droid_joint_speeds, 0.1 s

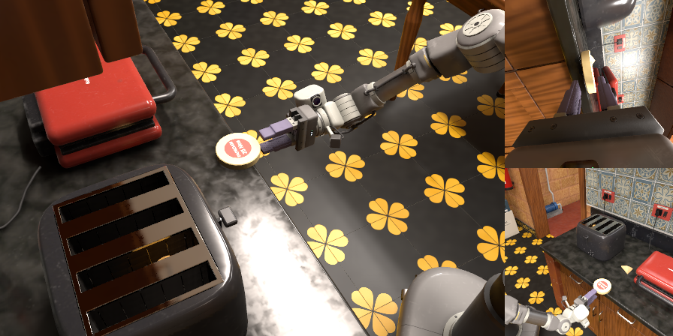R joints 52 115 51 55 45 54 -61, 648 -64 8, 70 71 0, 0 0 100, 34. Torso joints 217. Camera 436 650 758, 21 -63 -75, -95 -32 0

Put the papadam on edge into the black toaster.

[-0.09, 0.00, -0.01, -0.05, 0.08, 0.00, -0.01, 0.69, 0.001]
